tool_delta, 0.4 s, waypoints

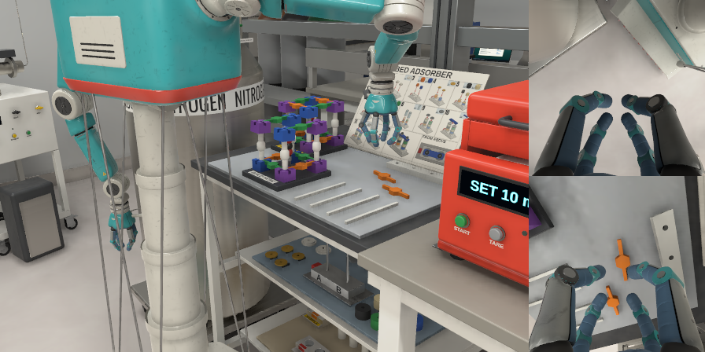R 295 381 1318, 0 100 1, 85 0 -53, 40, tips 0 -27 123, 26 0 123, 0 26 123, -26 0 123. L -489 769 1508, 0 100 0, 76 0 -64, 20, tips 0 17 123, 17 0 123, 0 -17 123, -17 0 123. Base. Camera 1361, -1 34 94, 100 4 0

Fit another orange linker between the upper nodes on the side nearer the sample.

R500517594500499480501t500500500i500500500m500500500r500500500 L500500500500500500499t500500500i500500500m500500500r500500500 B500500500
